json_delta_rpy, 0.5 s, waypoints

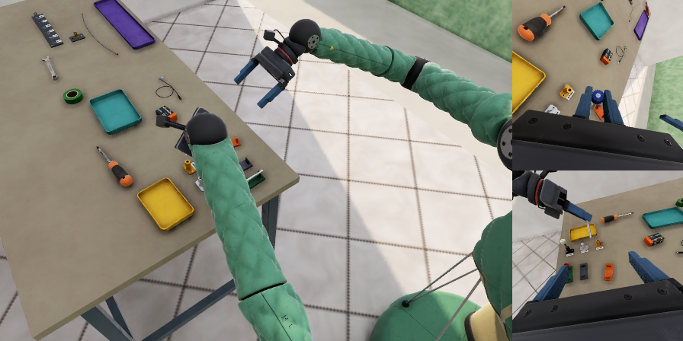R 710 -530 996, 73 44 -52, 53 -85 4, 108. L 875 -407 965, 33 -69 -65, -51 -71 49, 20. Camera 719 282 1646, -2 -63 -78, -100 3 0

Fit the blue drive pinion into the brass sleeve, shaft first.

{"right": {"position": {"x": -9.2, "y": -14.3, "z": 0.1}, "rotation": {"roll": -0.3, "pitch": 3.7, "yaw": 0.9}}, "left": {"position": {"x": 15.9, "y": -6.4, "z": -23.9}, "rotation": {"roll": 11.2, "pitch": -18.3, "yaw": -1.9}, "grip": 0.00}}
